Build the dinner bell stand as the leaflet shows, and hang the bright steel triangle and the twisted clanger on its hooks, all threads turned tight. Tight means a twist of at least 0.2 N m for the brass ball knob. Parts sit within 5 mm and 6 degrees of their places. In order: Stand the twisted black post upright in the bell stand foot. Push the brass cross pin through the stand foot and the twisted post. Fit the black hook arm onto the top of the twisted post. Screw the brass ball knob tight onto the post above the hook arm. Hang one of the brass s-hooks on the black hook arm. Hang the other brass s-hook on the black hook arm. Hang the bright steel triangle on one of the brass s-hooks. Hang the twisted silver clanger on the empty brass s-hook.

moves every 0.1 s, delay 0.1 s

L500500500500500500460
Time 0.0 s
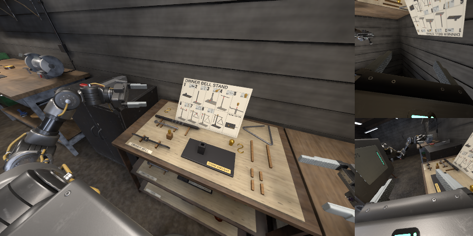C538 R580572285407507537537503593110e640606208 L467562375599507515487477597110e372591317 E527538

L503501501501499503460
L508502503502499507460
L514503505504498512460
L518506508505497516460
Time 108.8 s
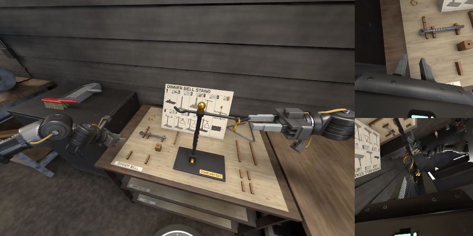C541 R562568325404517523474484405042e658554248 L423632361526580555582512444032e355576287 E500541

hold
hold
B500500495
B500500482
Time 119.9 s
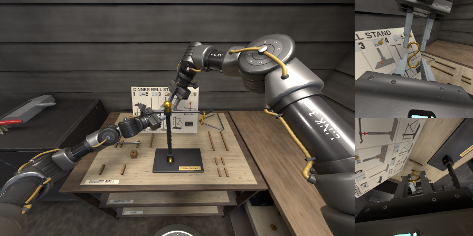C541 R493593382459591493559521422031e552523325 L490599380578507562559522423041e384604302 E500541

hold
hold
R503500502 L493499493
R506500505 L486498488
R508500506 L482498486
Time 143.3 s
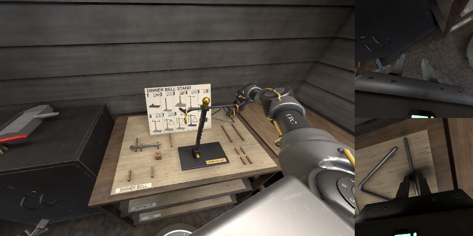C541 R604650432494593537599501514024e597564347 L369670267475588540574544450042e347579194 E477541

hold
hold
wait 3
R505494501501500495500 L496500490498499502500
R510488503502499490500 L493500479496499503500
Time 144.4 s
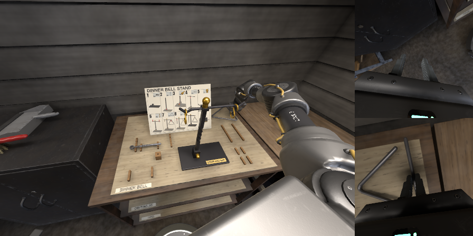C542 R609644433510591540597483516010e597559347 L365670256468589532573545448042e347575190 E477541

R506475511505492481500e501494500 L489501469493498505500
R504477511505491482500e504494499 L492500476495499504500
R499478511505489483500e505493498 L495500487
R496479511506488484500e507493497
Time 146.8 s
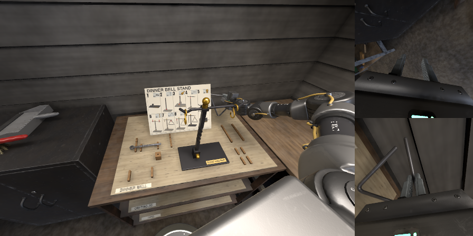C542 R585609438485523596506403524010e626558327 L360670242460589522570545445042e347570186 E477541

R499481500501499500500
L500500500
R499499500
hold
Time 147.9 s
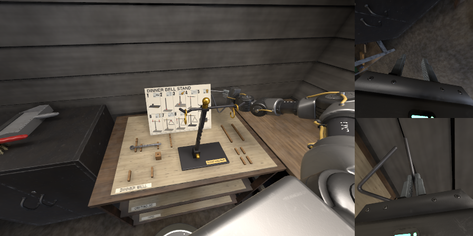C542 R585602438483521596505403522010e628556324 L360670242460589522570545445042e347570186 E477541

R500499499 B489500481
R502499498 B479501463
L502498499 B471501448
R506497495 B466502442
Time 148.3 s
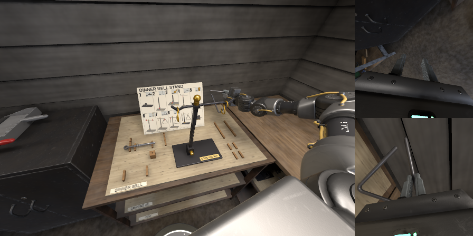C542 R585603437483521596505403523010e626556328 L360671242461589522570545445042e348570183 E477541

B466502443
B471501450
B481501468
R495500502 B491500486
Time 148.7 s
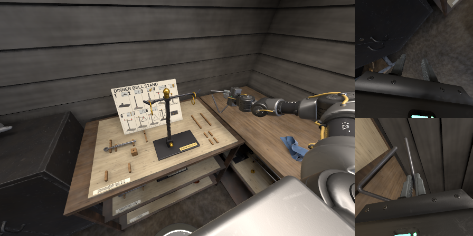C541 R585602438482521596505403522010e626556327 L359670243460589523570545445042e346570186 E477541

R495501504 L498502500
hold
hold
hold
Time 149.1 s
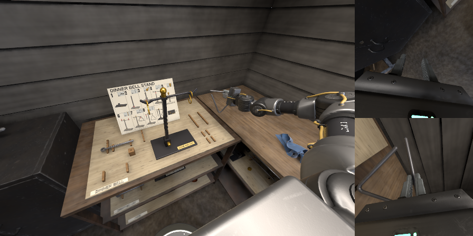C542 R585603438483521596505403522010e628556324 L360671242460589522570545445042e347570185 E477541

R501498498
hold
hold
hold
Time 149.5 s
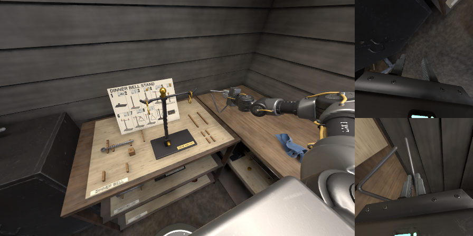C542 R585602438483521596505403522010e628556324 L360670242460589522570545445042e347570186 E477541

hold
R496497498501501504500
R492495498501501509500
R485493497502502514500
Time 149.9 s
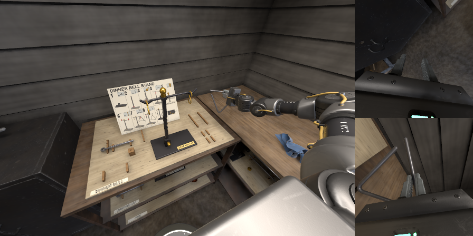C542 R584602437482520596508403522010e628556324 L360670242460589522570545445042e347570186 E477541

R482491496503502517500
R477491495503501520500
R475492494502501521500
R473493493501500521500
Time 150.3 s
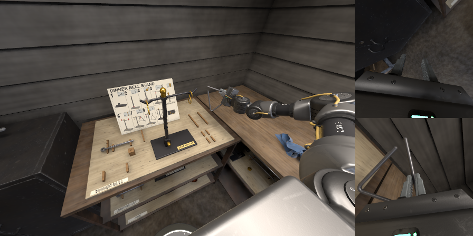C542 R576599436480512597532407518010e627558326 L360670242460589522570545445042e347570186 E477541

R470494492501499520500
R469496491501499520500
R468497491500498520500
R466498490499497521500e487507511
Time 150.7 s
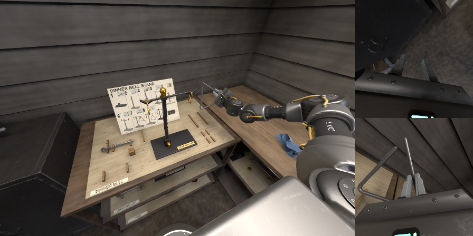C542 R564598433477505597556419517010e623561329 L360670242460589522570545445042e347570186 E477541

R466498489499497521500e486507511
R466499487498497521500e485508512
R467500487498497521500
R467500486498497521500
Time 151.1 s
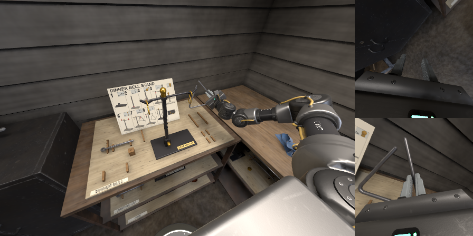C542 R551597429473500596576439521010e618564333 L360670242460589522570545445042e347570186 E477541

R468501485497497520500
R468501485497497520500
R469501484496497520500
R470502483496497521500
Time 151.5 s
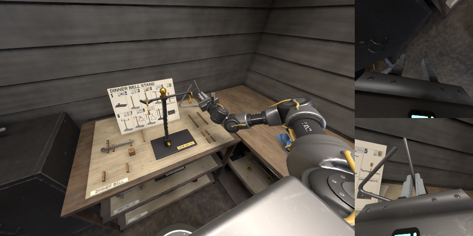C542 R538598424470495595589462526010e612569337 L360670242460589522570545445042e347570186 E477541

R471502483496497521500
R473502483496497521500e481515508
R474501483496497520500
R475502483495497520500
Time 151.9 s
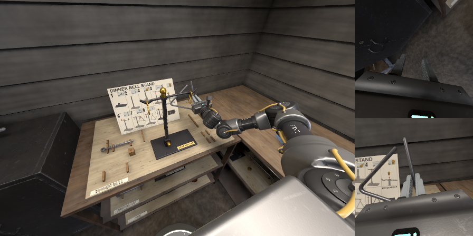C542 R527599417468492594594490531010e605576340 L360670242460589522570545445042e347570186 E477541

R477502483495498520500
R479501482495498521500
R480501482495498521500e484527498
R482502483494499521500e487533493
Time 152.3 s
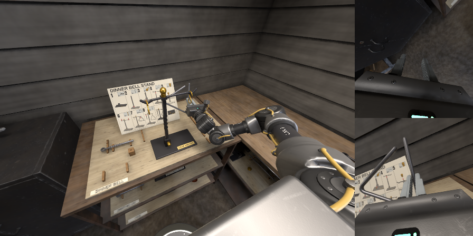C542 R518600411467489594592518534010e599582342 L360670242460589522570545445042e347570186 E477541

R484502483494499521500e488537489
R486501483495499521500e487536488
R488501483495500520500e487537486
R489502484495500520500e486538484
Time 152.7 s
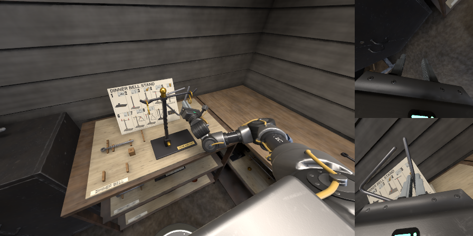C542 R512601405470487594583545533010e594596339 L360670242460589522570545445042e347570186 E477541

R491502484494501520500e485538481
R493502485494501520500e484537479
R495502484494501520500e484537476
R497504485495502521500e483537474
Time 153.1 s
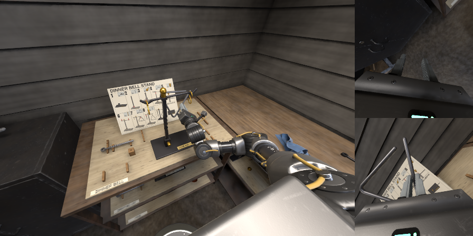C542 R509602399474487596568568527010e588610332 L360670242460589522570545445042e347570186 E477541

R499504486495503520500e481536473
R501505486494503520500e480535470
R503506486494504520500e479534468
R504506486494504520500e478533465
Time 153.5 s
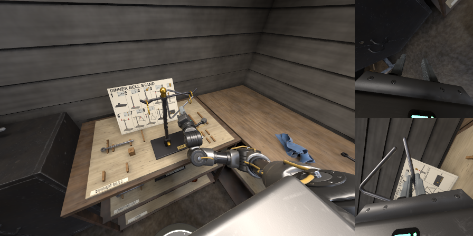C542 R508604393481489598547586519010e581624321 L360670242460589522570545445042e347570186 E477541

R506508486494505520500e476531462
R508509486494506520500e475529460
R509510487495506519500e474526459
R510510488495506517500e475522461
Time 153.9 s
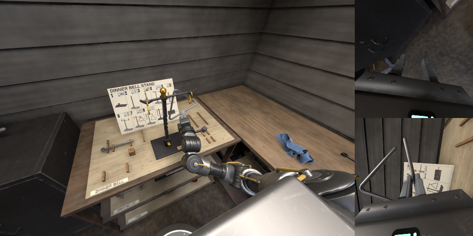C542 R511608388491493599523597509010e572637307 L360670242460589522570545445042e347570186 E477541

R510510489495506515500e478517466
R508508491496505512500e482512474
R505505493498503508500e488508482
Re493504490
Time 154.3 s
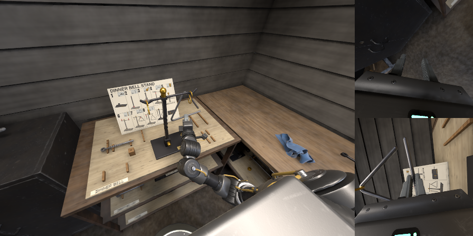C541 R514612384499498600505600502010e563644294 L360670242460589522570545445042e347570186 E477541

R501500499
hold
hold
hold
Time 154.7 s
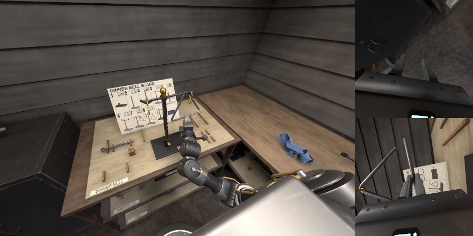C542 R515612383499498600503600502010e561645291 L360670242460589522570545445042e347570186 E477541

R501499499502499501500
R502499497504498502500
R503501494
R504503492502499501500
R504505491
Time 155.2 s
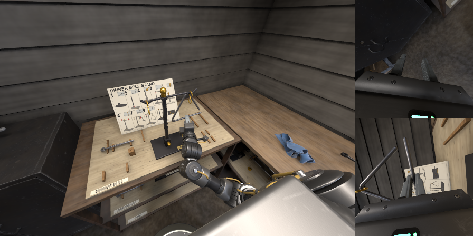C542 R515612382498495600501600505010e565645290 L360670242460589522570545445042e347570186 E477541

R504506490
R504506491
R504506491
R503506492
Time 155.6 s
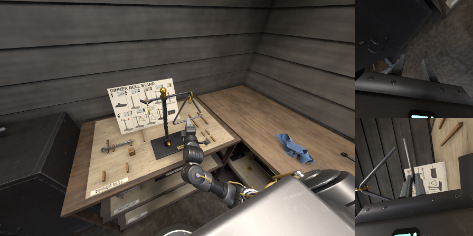C542 R517615379498495600501600505010e567646287 L360670242460589522570545445042e347570186 E477541

R503506492
R502506494
R502506496
R501506498
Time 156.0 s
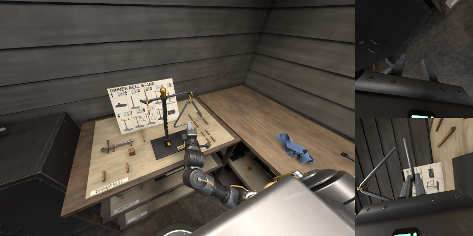C542 R518617376498495600501600505010e569646283 L360670242460589522570545445042e347570186 E477541

R501506498
hold
hold
hold
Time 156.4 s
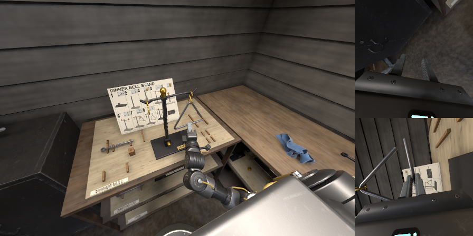C542 R518620375498495600501600505010e570647282 L360670242460589522570545445042e347570186 E477541

hold
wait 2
R500500501
hold
hold
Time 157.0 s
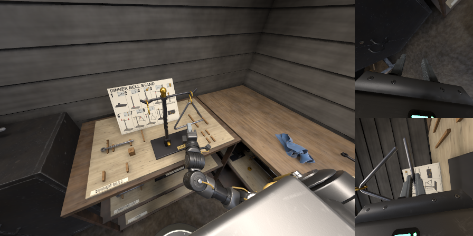C541 R518620375498495600501600505010e570647282 L360670242460589522570545445042e347570186 E477541

hold
R500500499500500500515
hold
hold
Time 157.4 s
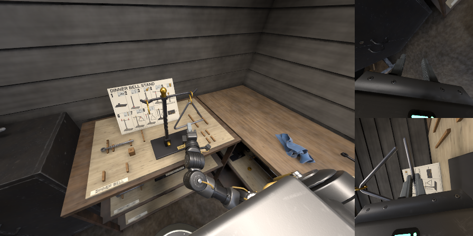C541 R518620375498495600501600505010e570647282 L360670242460589522570545445042e347570186 E477541

hold
hold
hold
hold
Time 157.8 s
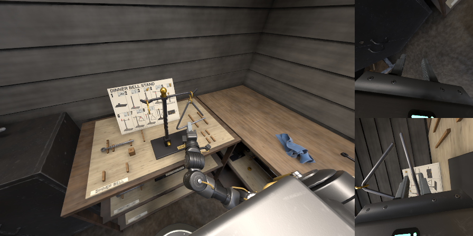C541 R518620375498495600501600505025e570647282 L360670242460589522570545445042e347570186 E477541

hold
hold
hold
hold
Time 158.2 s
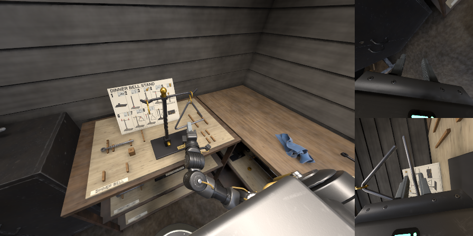C541 R518620375498495600501600505025e570647282 L360670242460589522570545445042e347570186 E477541

hold
hold
hold
hold
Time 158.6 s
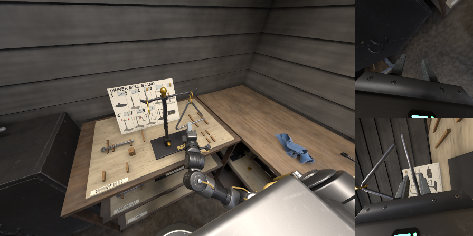C541 R518620375498495600501600505025e570647282 L360670242460589522570545445042e347570186 E477541

hold
hold
hold
hold
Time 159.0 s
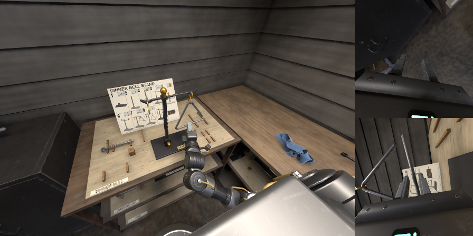C541 R518620375498495600501600505025e570647282 L360670242460589522570545445042e347570186 E477541

hold
R501500489e498503487
R501501479e496506472
R501501474
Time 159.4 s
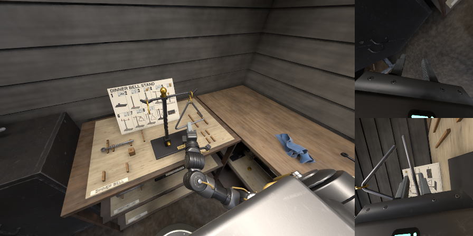C542 R518620374498495600501600505025e570647281 L360670242460589522570545445042e347570186 E477541

R501501477
R501500486
hold
R500500500
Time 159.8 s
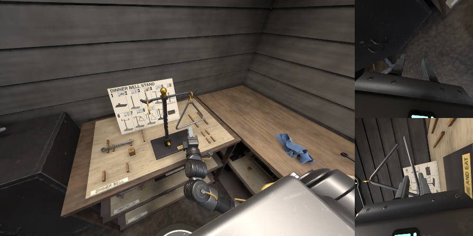C541 R518620366497495600501600505025e569649271 L360670242460589522570545445042e347570186 E477541

hold
hold
B496500500
B484500500
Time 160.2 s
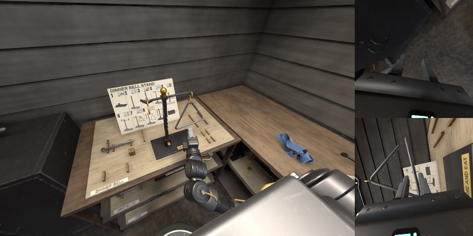C541 R518620365498495600501600505025e569649271 L360670242460589522570545445042e347570186 E477541

B468500500
B455500498
B450500498
B452500498
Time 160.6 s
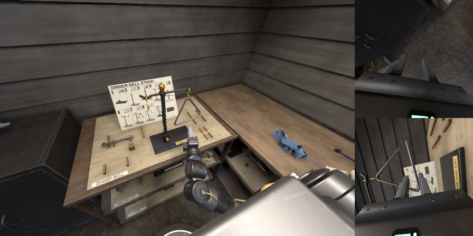C542 R518620365498495600501600505025e570649271 L360671242461589522570545445042e347570185 E477541

B460500499
B475500499
hold
hold
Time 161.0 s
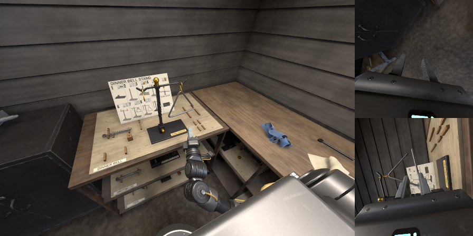C541 R518620366498494600501600506025e569649272 L360670243460589523570545445042e347570187 E477541

hold
hold
hold
hold
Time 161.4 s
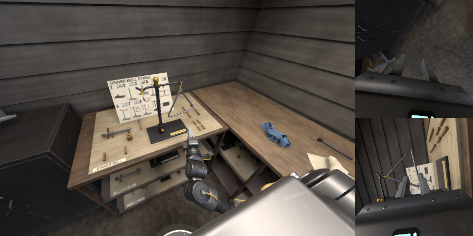C542 R518620365498495600501600505025e570649271 L360670242460589522570545445042e347570185 E477541

hold
hold
hold
hold
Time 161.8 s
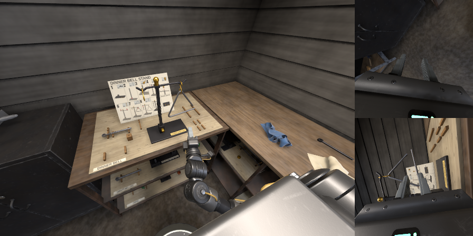C542 R518620365498495600501600505025e569649271 L360670242460589522570545445042e347570186 E477541

R496495499497498498500 L500493512500502499481
R492491499494496496500 L500486525500505497500
R488487501491495494500 L500478540501508496500
R488488505490493492500 L500474546501509496500
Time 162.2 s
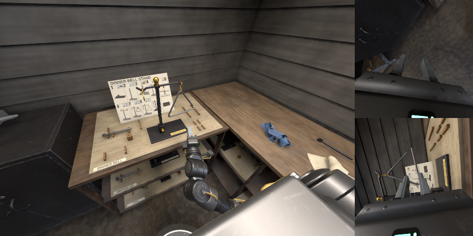C541 R517619365495499600503600502025e568649272 L360668247463590524569544443040e347570188 E477541

R489490512489492491500e476499515 L502472550501509495500
R492494519488491491500e478498518 L503471552501509495500
R496499525489491491500e489495526 L505471553501510496500
R499503528490491492500 L506472553501510496500
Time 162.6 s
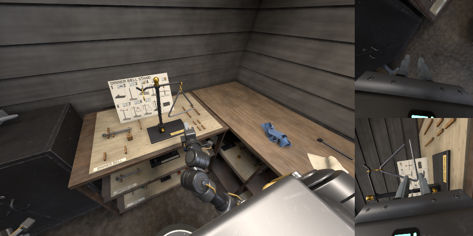C541 R513615370486515598515598488025e559648277 L361657266472591529564541435023e345573198 E477541

R501505526492493494500 L509473553501509496500e496502541
R502505520494495496500 L511473553502509496500e497494542
R502503511497497498500 L512474554502509496500e497487544
L513476554502509496500e499482545
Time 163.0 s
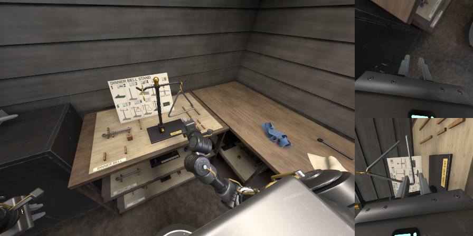C542 R512616379478527594525594479025e563645290 L365646286481592534558538428023e344574213 E477541

L514478554503509496500e502482544
L516479555503508497500e504486544
L517482554502507497500e506488544
L519483555502507497500e510492546
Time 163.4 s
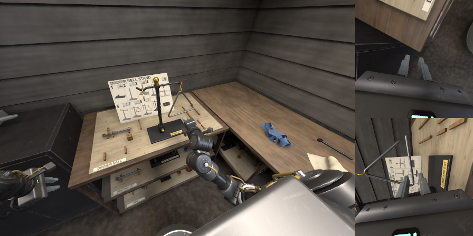C541 R513617380477528593526594478025e566644292 L370638307490592539551538423023e345568230 E477541

L520485556503507497500e512494544
R500500500 L521488556503507498500
L521491556503506498500
L522493555502506498500
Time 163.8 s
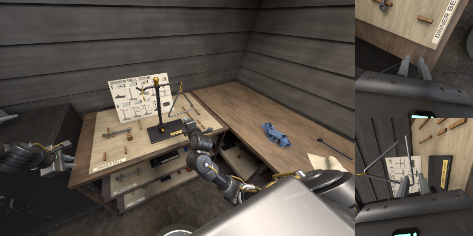C541 R513617380477528593526594478025e566644292 L378632329498591542545538419023e349565248 E477541

L522495555502505498500
L522497555502505498500
L522500555503504499500
L523502555502504499500
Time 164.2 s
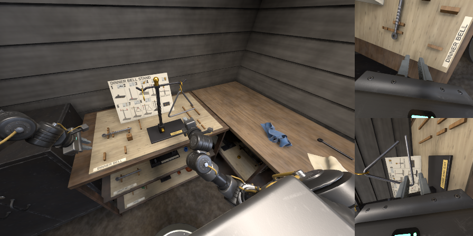C541 R513617380477528593526594478025e566644292 L387630351504590544540539417023e359565266 E477541

L523505555502504499500
L522508554502504499500
L518515546
L513520538502501500500
